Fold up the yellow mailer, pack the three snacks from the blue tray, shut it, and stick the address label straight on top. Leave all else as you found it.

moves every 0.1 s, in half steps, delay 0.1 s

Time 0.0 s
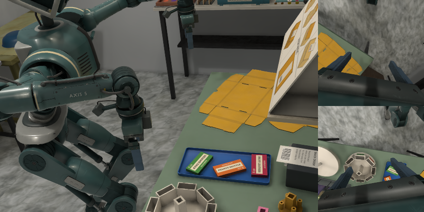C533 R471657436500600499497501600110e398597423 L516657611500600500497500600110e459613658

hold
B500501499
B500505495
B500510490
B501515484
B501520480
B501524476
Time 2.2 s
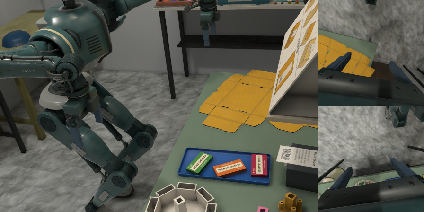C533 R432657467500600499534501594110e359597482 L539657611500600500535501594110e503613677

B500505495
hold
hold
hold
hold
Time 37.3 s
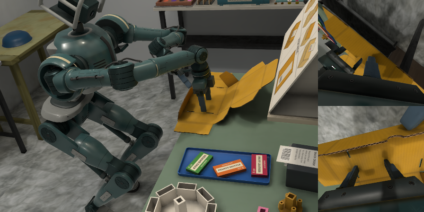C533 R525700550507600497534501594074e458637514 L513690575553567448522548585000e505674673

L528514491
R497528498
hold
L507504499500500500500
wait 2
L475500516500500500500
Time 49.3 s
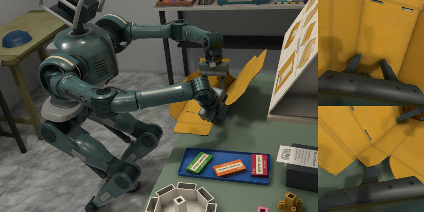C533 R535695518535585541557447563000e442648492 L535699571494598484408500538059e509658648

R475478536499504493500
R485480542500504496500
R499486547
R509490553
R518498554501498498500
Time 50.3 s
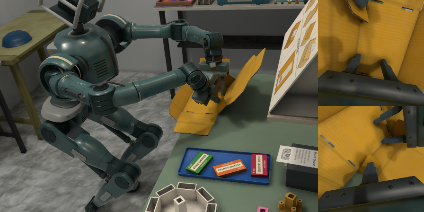C533 R536692542542581541554442560000e443645493 L535699571494598484408500538059e509658648

R520518509505500498500
R504504497
R477484480495502502500e480476482
R454470460488502505500e460456469
R453474441490502506500e453470465
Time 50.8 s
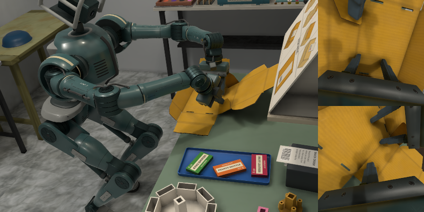C533 R537693543543580542554440559000e444647494 L535699571494598484408500538059e509658648

R457488430
R444502436
R424512451
R409516465
R402518475
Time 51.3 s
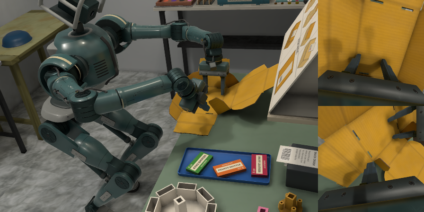C533 R523690528541583538556444561000e428644482 L535699571494598484408500538059e509658648

R401520481
R401520488
R402520507e416504483
R408518529
R442516559
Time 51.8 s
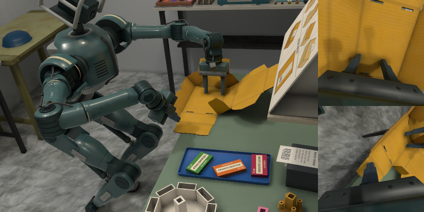C533 R496694523542583538556444561000e402646473 L535699571494598484408500538059e509658648

R480516576
R518508549
R541496509
R547486485
R546482482
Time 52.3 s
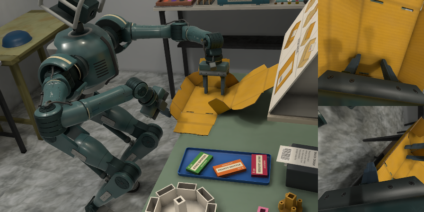C533 R489697536541583538556444562000e405646474 L535699571494598484408500538059e509658648

R549480491e532484509
R548480500
R546482512
R544484524
R535488536
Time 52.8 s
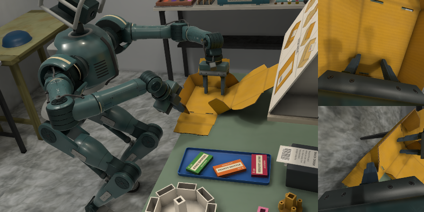C533 R502691535541583538556444561000e415643477 L535699571494598484408500538059e509658648

R527494542
R518498546
R509504549
R502512549
R497518546
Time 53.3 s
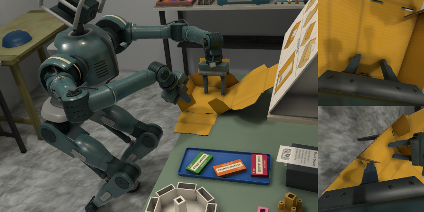C533 R508690546541583538556444562000e426641482 L535699571494598484408500538059e509658648

R490522543
R486522533
R489516519
R499504502
R509488468
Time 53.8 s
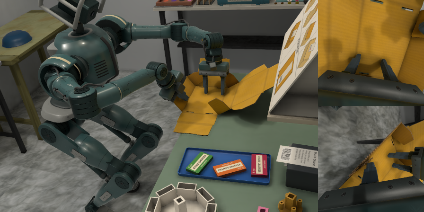C533 R506694556541583538556444561000e430641484 L535699571494598484408500538059e509658648

R516474435e469496482
R501478420e454498476
R484492422498500499500e444504473
R470506431486500492500
R461512446477498485500
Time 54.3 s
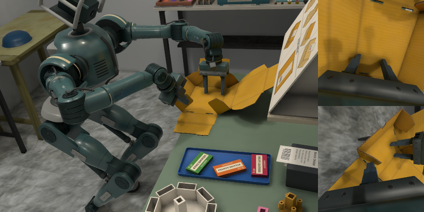C533 R506690543541583538556444562000e420641479 L535699571494598484408500538059e509658648

R458516460471498482500
R461516467470500481500
R462516470471500482500
R462518470471500482500
R466526472471500479500
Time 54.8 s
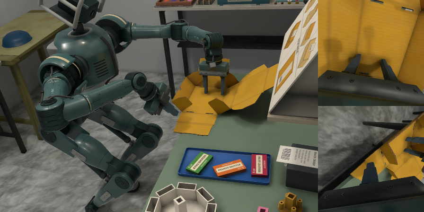C533 R494693529556582516546454576000e405642474 L535699571494598484408500538059e509658648

R473538478473502478500
R487558486480508475500
R498570492485512473500
R502548497e510526499
R503514499497502494500e506504501
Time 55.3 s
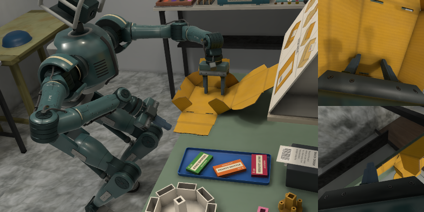C533 R487706524572569495541462583000e399652473 L535699571494598484408500538059e509658648

hold
hold
R530498492
R553492486
R543468489
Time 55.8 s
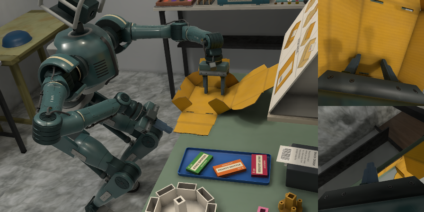C533 R490707523575566494541462583000e401652473 L535699571494598484408500538059e509658648

R522442498
R515432511
R516434520
R521438532e537462512
R526444540
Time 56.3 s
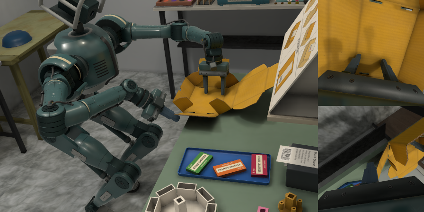C533 R497693524574567494541462583000e406646474 L535699571494598483407501538058e509658648

R531454547
R532466553
R533476555
R530484553
R520492534
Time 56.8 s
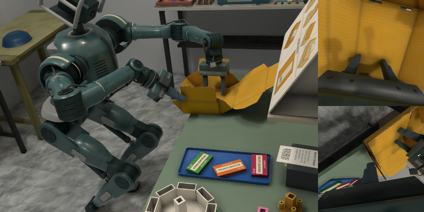C533 R504682537574567494541462583000e422637480 L535699571494598483407500538058e509658648

R505500507
R488510473
R472522448
R468532438e427522466
R470540444e432522474
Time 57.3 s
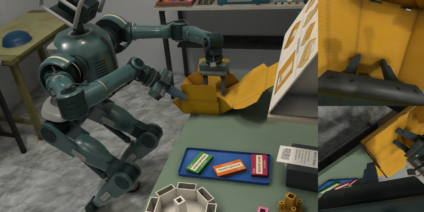C533 R504683536575566494541462583000e420639479 L535699571494598483407500538058e509658648

R473546450
R477548455
R486532472
hold
hold
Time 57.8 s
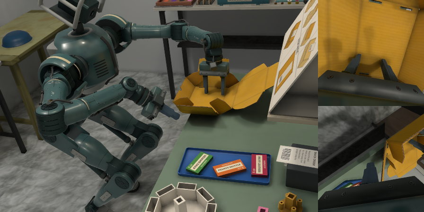C533 R496693524575566494541462583000e405645474 L535699571494598483407500538058e509658648

hold
R492496486491496509540 L499492502502502501540
R483490472481492514540 L499464502503500502540
R480486470478490515540 L499438502508498502540
R480488470480490516537 L499430502515498506538
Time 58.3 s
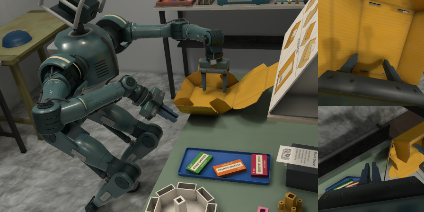C533 R494692521571570491540470587007e403644474 L535696571492599485407499538073e509656647

R482488467479492518500 L500432500519496511500
R486488467478492515500 L499436502519496511500
R504484463479490513500 L502440513519496511500e480440454
R526482462483492514500 L510448524518496508500e479440468
R551484467488496509500 L519468540e495458504
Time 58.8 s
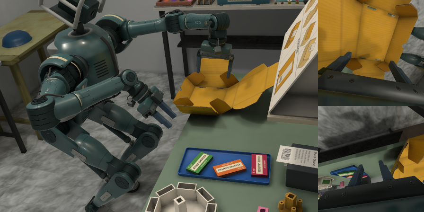C533 R492688510560578482533496594044e400640474 L535676573483599503407483532110e505641634

R569486470 L524492552503500502500e505478535
R578486475 L524512552e512500544
R573488477 L513518537
R545492486 L507514520
hold
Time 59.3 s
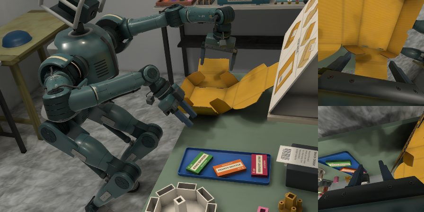C533 R510684503558579480532500595044e413635477 L540676585482598506407481532110e506637640

hold
L500500500
hold
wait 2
R497500501 L499498502
hold
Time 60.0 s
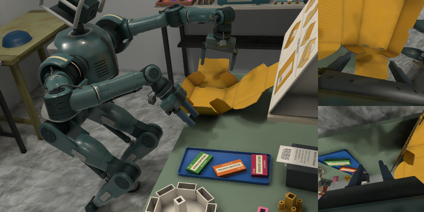C533 R510684503558579480532500595044e414635478 L540676585482598506407481532110e506637641

hold
hold
L498510495499500497500
L498520492
L496524495499500497500
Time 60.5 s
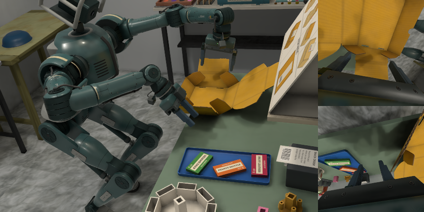C533 R510684503558579480532500595044e413635478 L540678584483598505407482532110e506637642

L494520499497500496500
L486512504497500496500
L475512507499500497500
L472512509
L475514509499500497500
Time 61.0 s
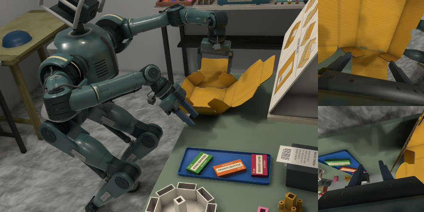C533 R510684503558579480532500595044e413635478 L536680585488599504406487532110e508639647

L483520506496500486500
L494524503493500480500
L499520502495502488500
L499514502
L498514499502500501500
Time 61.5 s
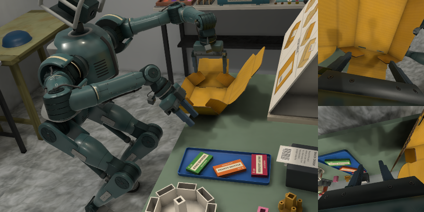C533 R510684503558579480532500595044e413635478 L534682586500600499406500533110e508639656

hold
L498514499500500500500
hold
L500516500500500500460
L501522498500498500460
L502530497500498500460
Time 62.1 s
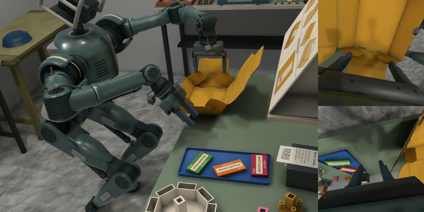C533 R510684503558579480532500595044e413635478 L534682586500600499405500532103e508639656

L499532493500500500460
L498534492500500500460
L499536490502500501460
L500534491502500501460
L501530494502500501469
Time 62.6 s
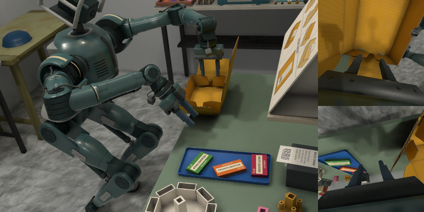C533 R510684503558579480532500595044e413635478 L533685584500600499405500532044e509641655

L503524495
hold
hold
hold
hold
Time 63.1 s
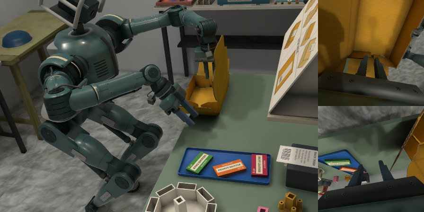C533 R510684503558579480532500595044e413635478 L534687583501600500405501532020e509642654

R508488527e517484510
R513474555500502500500e535470520
R517466564
R519468561
R522474563
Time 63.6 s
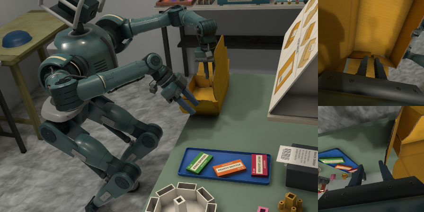C533 R513677514559578479533500594044e420630481 L534687583501600500405501532020e509642654

R524480564
R523488561
R523496554501500498500
R521508548
R520518539500500496500
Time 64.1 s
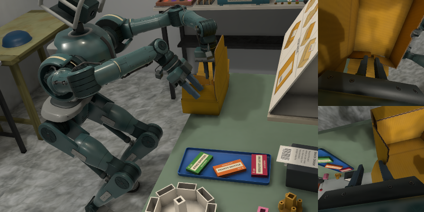C533 R519673530559578479533500594044e432626490 L534687583501600500405501532020e509642654

R517526530498500495500
R515534527498498495500 L497514501501500503500
R515542522498498495500
R515546515497500494500
R517546507497500494500e519516511
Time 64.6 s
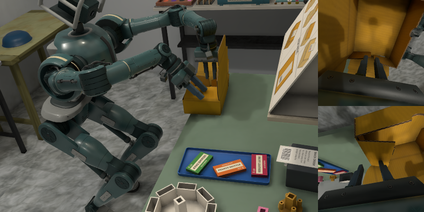C533 R523681538563575479533500594044e439628494 L534687583501600499405502531020e509642654

R518546501498500492500e515518506
R522544494
R523542488498500499500
R523538483
R523532483499500502500
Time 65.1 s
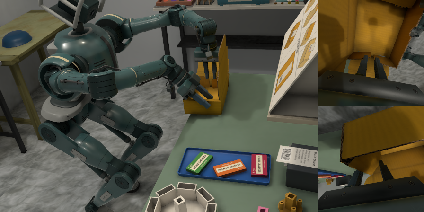C533 R528691537567571477533500595044e444633496 L534687583501600499405501531020e509641654

R515518490
R506508494 L497512501
hold
R501502498
R501502498500500500460
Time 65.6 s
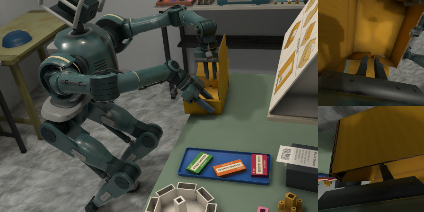C533 R531695535566572477533500595044e445636496 L534687583501600499405501531020e509642654

R508502493500496500460
R518504485500490500460
R519502483500490500465
hold
R503500495
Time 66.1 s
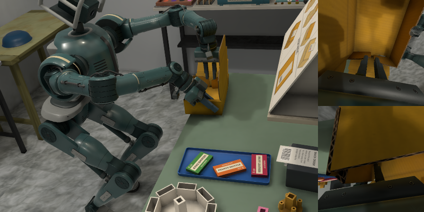C533 R534695533567572482527499596014e444637495 L534687583501600499405501531020e509642654

hold
hold
hold
hold
hold
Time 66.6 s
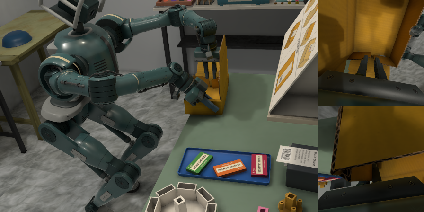C533 R534695533567572481527500596008e443637495 L534688583501600499405501531020e509642654

hold
R503500504
hold
hold
hold
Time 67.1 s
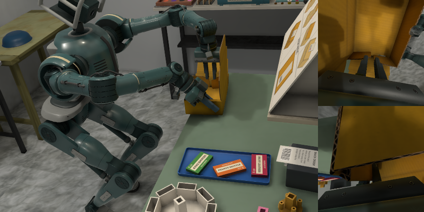C533 R534695533567572481527500596008e444637495 L534688583501600499405501531020e509642654

R501506503494500503508
R500512500486500504500
R499522497478500506508
R499532497477502508508
R498542499483502506508
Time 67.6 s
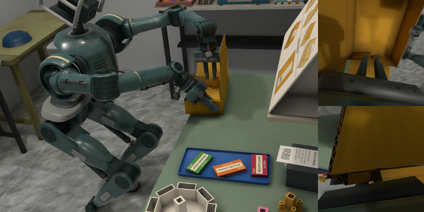C533 R534695532566571474526510596012e445636497 L534687583501600499405502531020e509642654

R498550499487502507508
R498552499493502505508
R500552500495504504508
R500550500495502502508
R502546501496502500500
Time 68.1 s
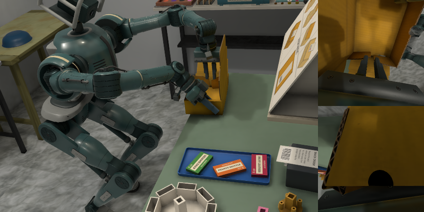C533 R534697532564572472526515596015e447635499 L534687583502600499405502531020e509642654

R501536503506502497500
R503524504516502493500
R504510505517502491500
R503498504515500490500
R503496502
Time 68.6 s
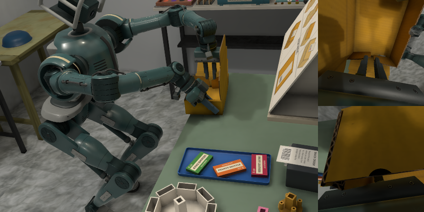C533 R534697533565573479527503596014e445637497 L534688583501600499405501531020e509642654

R502500501502500497500
hold
R500504500501500498508
hold
hold
hold
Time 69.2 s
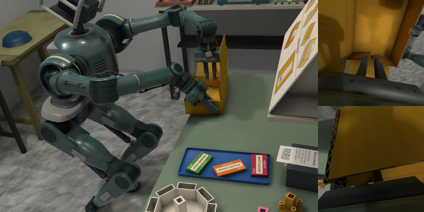C533 R534696533567572481527500596013e444637495 L534688583501600499405501532020e509642654

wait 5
R500498500500498500490
R500494500
R502494501
hold
R501496503501500498500
hold
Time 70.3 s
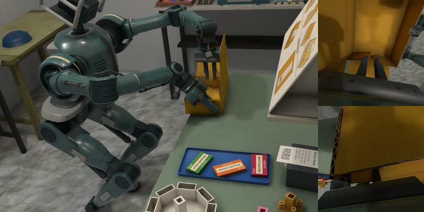C533 R534696533566572481527501596008e444637495 L534688583501600499405501531020e509642654

hold
hold
R502504501494498499508
R503510499486498501500
R502520497479500504500
R500526496476502505508
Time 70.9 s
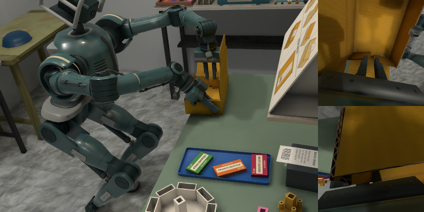C533 R534696533566572479526504596009e445636496 L534688583501600499405501532020e509642654

R500538496481504505508
R499550497486504504508
R499554497491504504508
R501554498494504503508
R501552498492504502508
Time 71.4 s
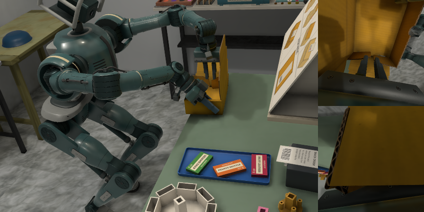C533 R534697532565571473525514596015e447636499 L534687583501600499405502532020e509642654

R501548498494504499500
R502536501505504496508
R503522502516504493500
R505508503518502489500
R503498502515502490500
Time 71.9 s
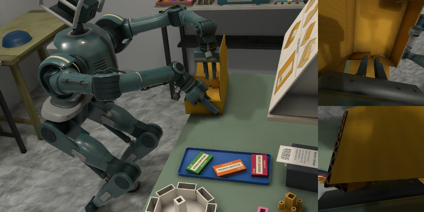C533 R533697533564573477526508596014e446637497 L534688583501600499405501532020e509642654

R503496499
R503500499502500497508
hold
hold
hold
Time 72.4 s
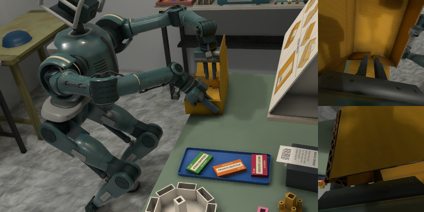C533 R534696533566572481527500596012e444637495 L534688583501600499405501532020e509642654

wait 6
R499502497499498497490
R498500499
R498500499
hold
hold
R500508500498500499497
R499514497496500500500
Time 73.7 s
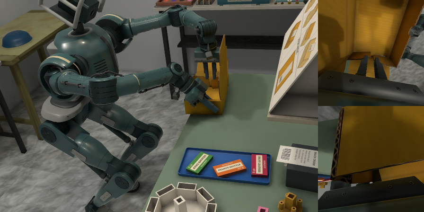C533 R533696533567572481527500596008e444637495 L534688583501600499405501532020e509642654

R497522496493500501500
R498532495490500501508
R497540494489500503500
R498544492488502505508
R498546492486502504500
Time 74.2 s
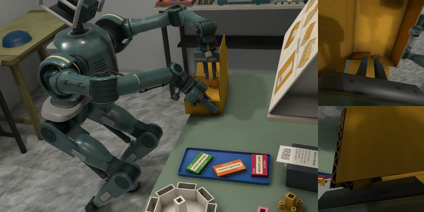C533 R533697533566572479526504596010e444637496 L534687583501600499405501532020e509642654

R498546492
R498546492490504501508
hold
hold
R499546497493504501510
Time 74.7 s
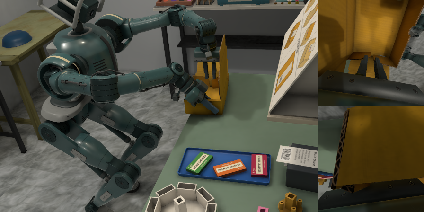C533 R533697533565572478525507597011e445637496 L533687583501600499405501532020e509642654

R500548500493504501506
R503546504493504496500
R503546506
hold
hold
hold
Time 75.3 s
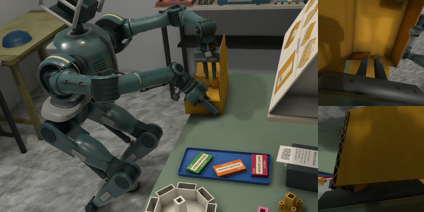C533 R533698533564574478525508597017e446637497 L533687583501600499405501532020e509642654

R503546504489504496519
R502544501484504496500e522510522
R504544497475504495500
R502542497468504496500
R503544499475504495500
R503548502
